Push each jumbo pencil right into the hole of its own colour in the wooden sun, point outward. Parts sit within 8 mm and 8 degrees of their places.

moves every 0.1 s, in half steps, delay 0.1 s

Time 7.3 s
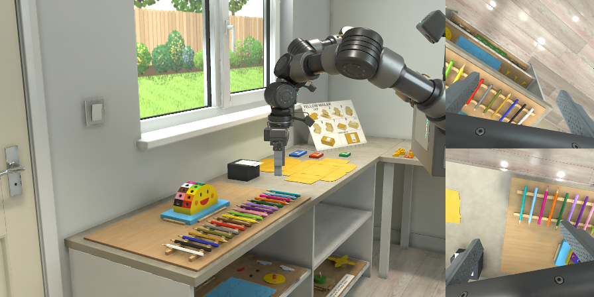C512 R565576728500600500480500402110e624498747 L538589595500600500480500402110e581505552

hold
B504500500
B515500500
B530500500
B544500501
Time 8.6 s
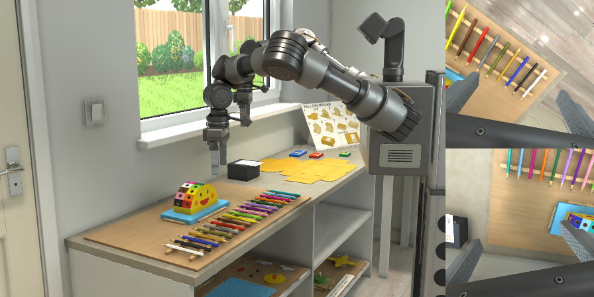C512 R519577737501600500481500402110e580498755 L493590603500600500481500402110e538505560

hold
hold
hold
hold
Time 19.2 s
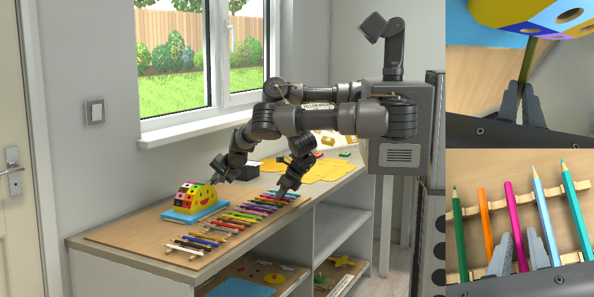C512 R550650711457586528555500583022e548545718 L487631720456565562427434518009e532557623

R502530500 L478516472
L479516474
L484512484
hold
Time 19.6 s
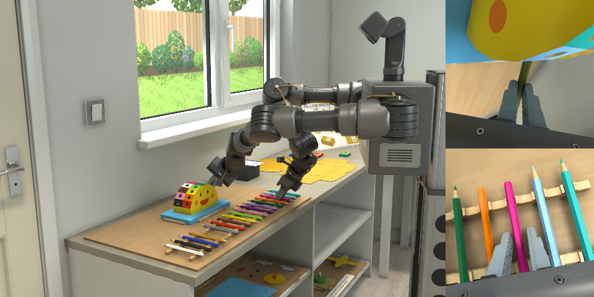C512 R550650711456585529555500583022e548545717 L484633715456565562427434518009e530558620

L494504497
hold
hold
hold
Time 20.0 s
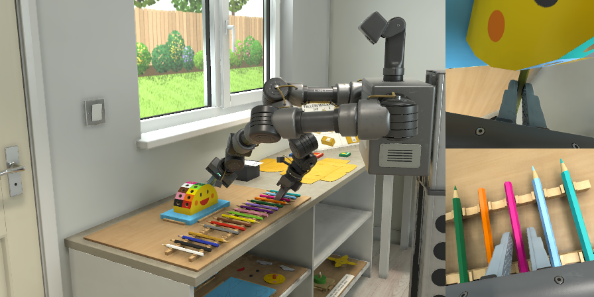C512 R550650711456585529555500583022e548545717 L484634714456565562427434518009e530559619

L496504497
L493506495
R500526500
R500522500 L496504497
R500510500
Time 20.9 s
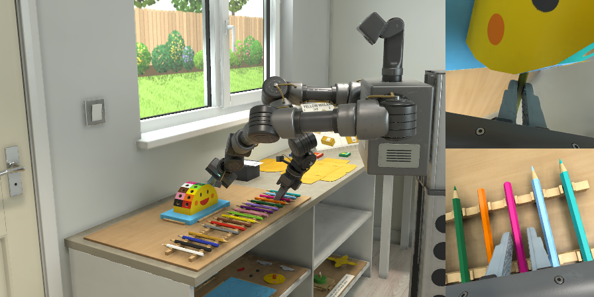C512 R550649711458587528555500583022e548544718 L483634714456565562427434518009e529558618

hold
hold
R500500500500500500478 L495504495498498500513
hold
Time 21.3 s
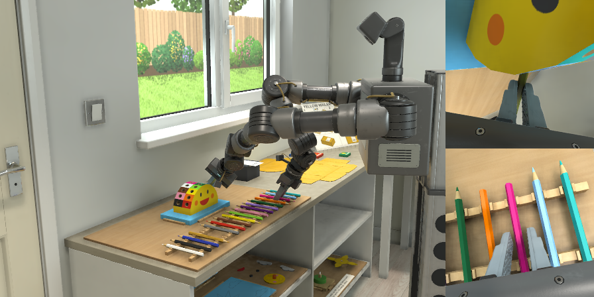C512 R550648711458587528555500583022e548543718 L483634714456565562427434518009e529558618

hold
hold
hold
hold
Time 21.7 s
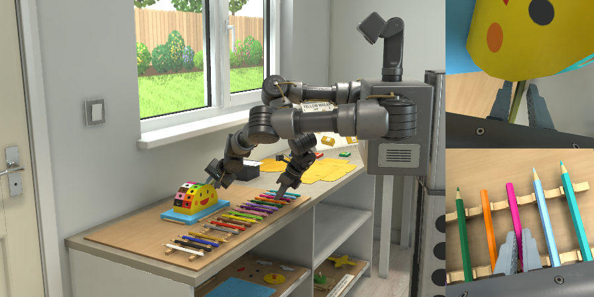C512 R549648711458587528555500583009e548542718 L483635713456566561427434518022e529559618

hold
hold
hold
R500492500 L509488493
R500482500498502500500 L518476484500502500500
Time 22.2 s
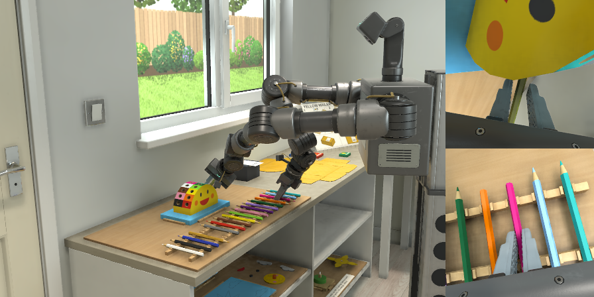C512 R550648711458587528555500583009e548542718 L483634713456566561427434518022e529558618

R493466495488506501500 L529474470496504502500e486458469
R489454489478512505500 L535482457489510505500
R478444487468514506500 L547484438481516506500
R472442485465516506500e537460620 L554480419475520507500
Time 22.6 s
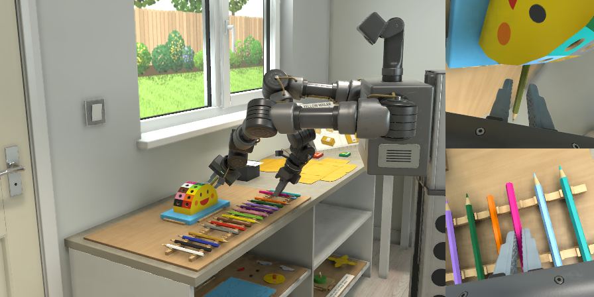C512 R548642710458588523559506581009e549536724 L488630708456567560429434522022e527551613

R464440484463518507500e547468633 L556480400471524510500
R462442485464518504500 L551482391471528510500
R456442483462518503500 L544486384471530508500e492448420
R451444482462518503500 L535490379469530508500e496454418
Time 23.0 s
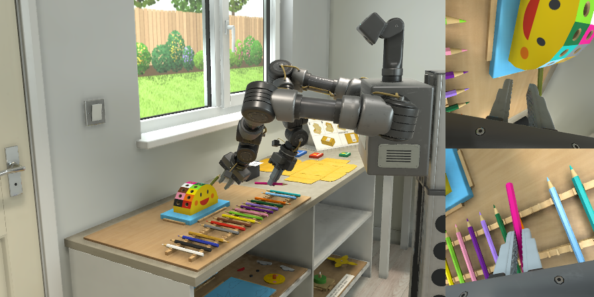C512 R542631707457590507567527569009e558528746 L498626690461574554438435544022e525538601

R445448483464518500500 L525496380471530508500e500460415
R443450483464516499500 L517498379470532506500e501476409
R441452483464516499500 L509502378470532504500e503486409
R439454483463518497500 L501504377472532503500e506492406
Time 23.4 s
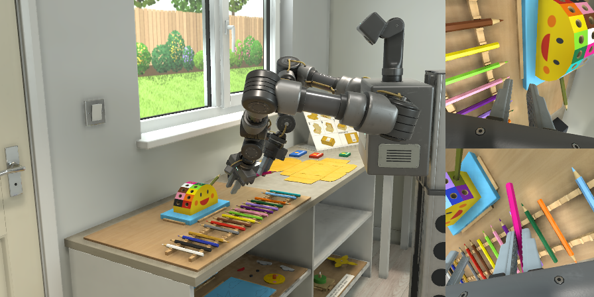C512 R532620703456589490575542551009e568526763 L504625666467582546453443568022e524530583

R436458484463518495500 L493508378472534503500e509500410
R433460482463516493500 L487510383474534503500e511510412
R431462482463516493500 L482512387474534503500e514512416
R429466483463516493500 L476514388474534501500
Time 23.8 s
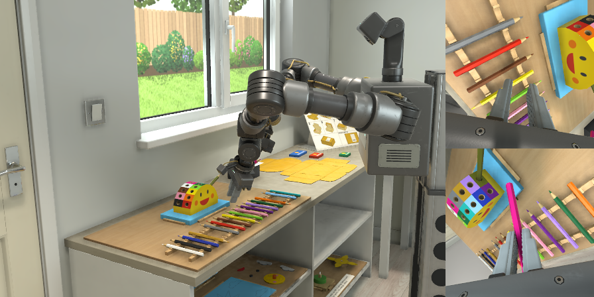C512 R519611700457586473581550530009e573528771 L503626643474589537472457586022e526530565

R431470482465516490500 L471516395476536499500e514514438
R429470483464516488500 L465518400476536499500
R429474483464516486500 L462520408478536499500
R427478483464514486500 L455518415478536499500e504504485
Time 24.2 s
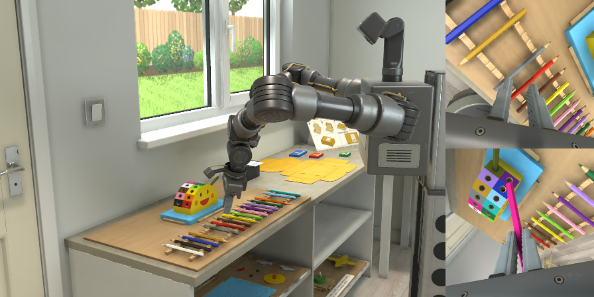C512 R505605697459580457587549509009e573532772 L498629621481594527494472596022e529533552

R429484483464514484500 L452520423479538497500e498514498
R430486485466514484500 L449522434479538497500e493524507
R432490484466512482500 L447522444479538497500e487526524
R434492484466512482500 L446522454479538495500e483526540
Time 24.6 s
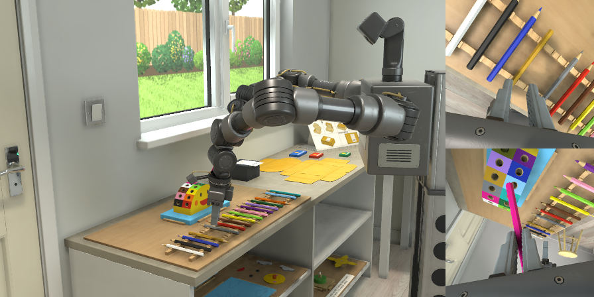C512 R491601693463572442592538489009e568539768 L488633606489598517519485597022e529535551

R436498484465512480500 L444522469481538492500e478528563
R438500486467510480500 L443522479483536492500e477530575
R440504485467510478500 L445520493485536494500e478536585
R442508485469508478500 L450516500485532494500e479538589
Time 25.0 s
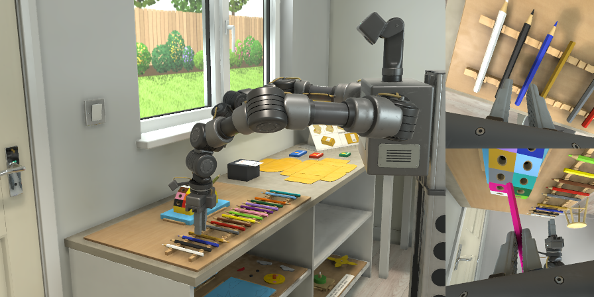C512 R478600690467562429594521475009e562546760 L477637598497600506543496590022e525541561

R452512488473508481500 L470510504491520495500
R463510491478506485500 L488504501496508499500
R479506497487504492500
L500498500
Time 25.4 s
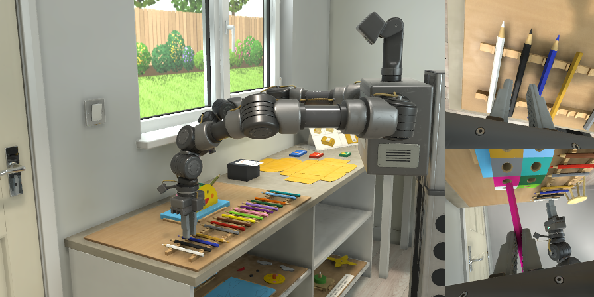C512 R468603688471552419595502468009e555554748 L471640599501600500556499583022e523546574

R500500500 L500498500
R500500500500500500500
hold
hold
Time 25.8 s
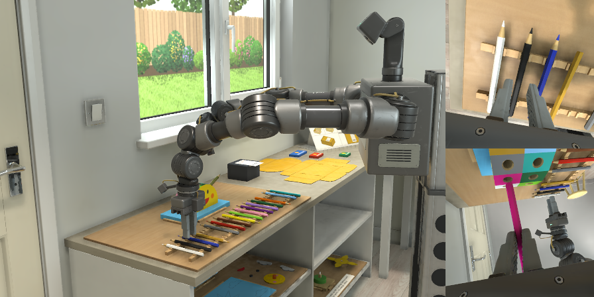C512 R467603687472550418595500467009e554555746 L471640599500600500556500583022e523546574

R500502500
R500506500
R500510500
R500512500
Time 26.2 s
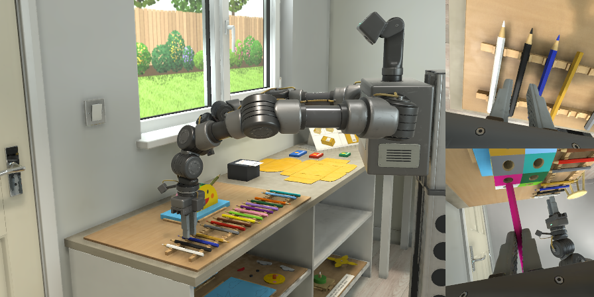C512 R467603687472550418595500468009e554555746 L471640598500600500556500583022e523546574

R500512500
R500512500
hold
hold
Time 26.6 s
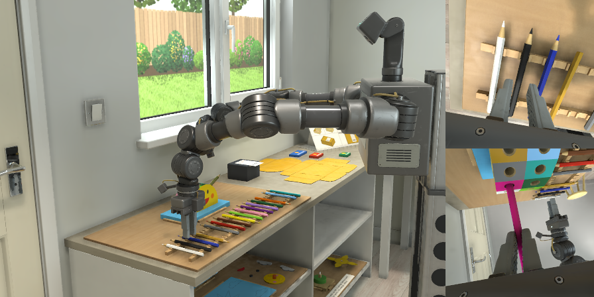C512 R467605687472550418595500468009e554557745 L471640599500600500556500583022e523546574

hold
R502494500
R502486500
hold
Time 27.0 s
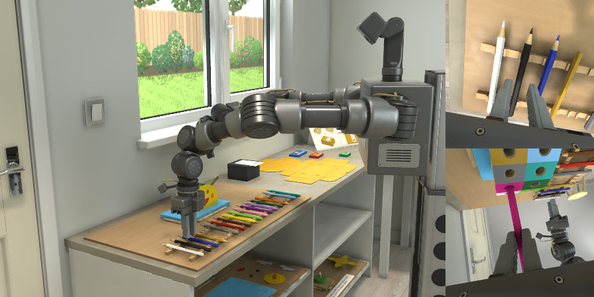C512 R467606687472550418595500468009e554557745 L471640599500600500556500583022e523546574

R500492500
hold
hold
hold
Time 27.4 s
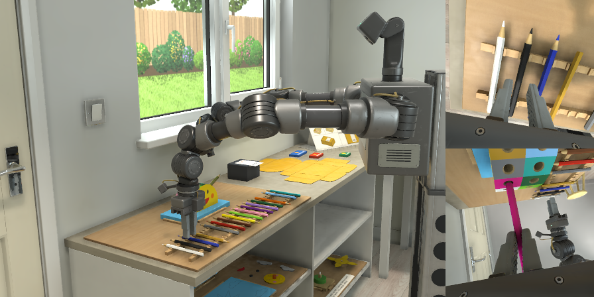C512 R467604687472550418595500468009e554556746 L471640599500600500556500583022e523546574

R500492500
R500486500
hold
R502496500
hold
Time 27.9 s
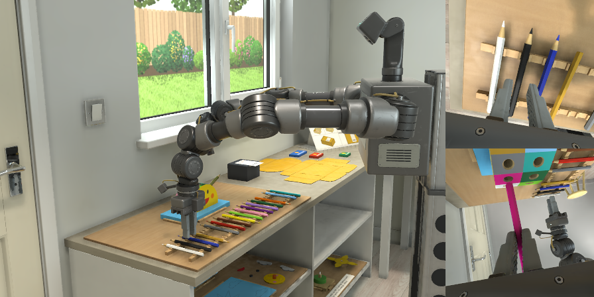C512 R467602687472550418595500468009e554555746 L471640599500600500556500583022e523546574

hold
hold
R500494500
R500490500
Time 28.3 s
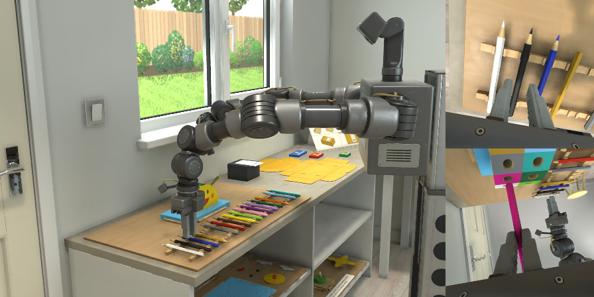C512 R467602687472550418595500468009e554555746 L471640599500600500556500583022e523546574

R500490500
hold
hold
hold
R500496500507500495500
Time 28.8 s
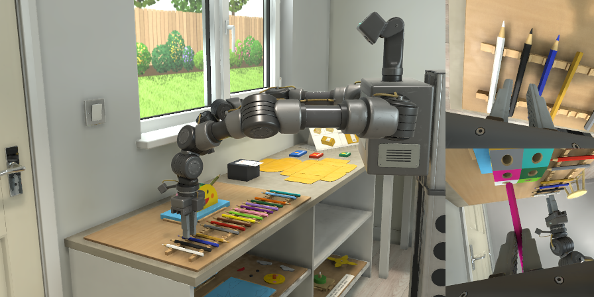C512 R467601687472550418595500468009e554554746 L471640599500600500556500583022e523546574

R500494502515500492500
R502492502521500491500
R504496503521502491500
R502498504513500494500
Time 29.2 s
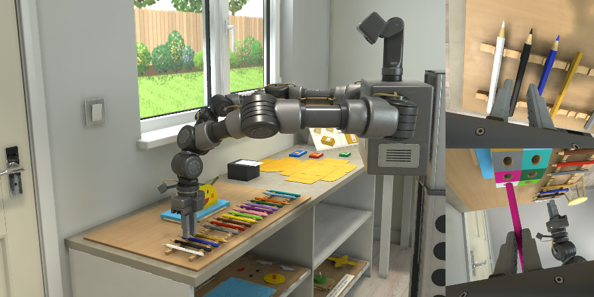C512 R467600688474558423595499467009e553550743 L471640599500600500556500583022e523546574

R500500504506500497500
hold
hold
hold
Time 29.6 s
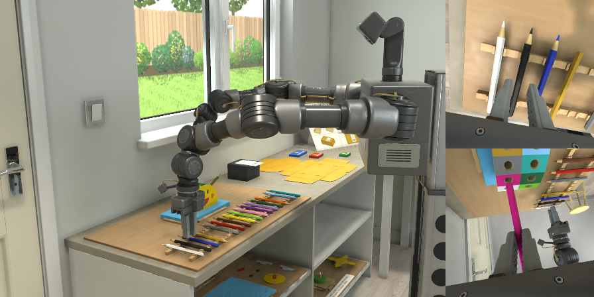C512 R467600688475563426594499467009e552547741 L471640599500600500556500583022e523546574

R500500498492500503500
R500502496485500508500
R500504496481500508500
R498502498481498508500
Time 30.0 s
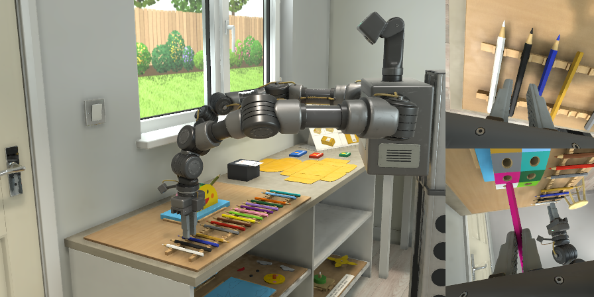C512 R467600687473558423594500467009e553549743 L471640598500600500556500583022e523546574

R500502498487498506500
hold
R500498498
hold
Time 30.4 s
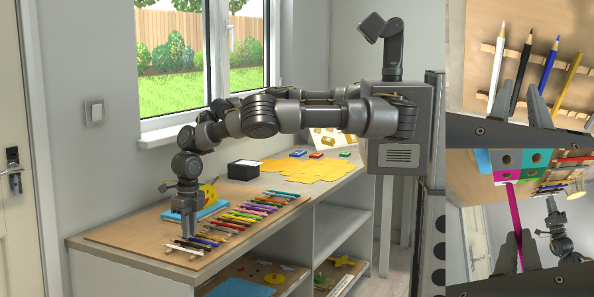C512 R467601687472551418595500468009e554554745 L471640599500600500556500583022e523546574

hold
R500502500
R500506500
R500510500
R500512500
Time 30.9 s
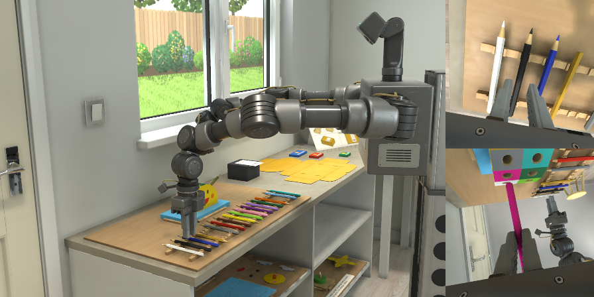C512 R467601687472551418595500468009e554554745 L471640599500600500556500583022e523546574

R502512500
R502510500
R500506500
hold
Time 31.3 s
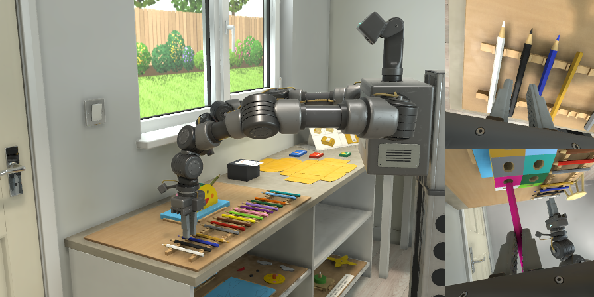C512 R467604687472551418595500468009e554555745 L471640599500600500556500583022e523546574

hold
hold
R502502500
R502506500
R500510500498502502500
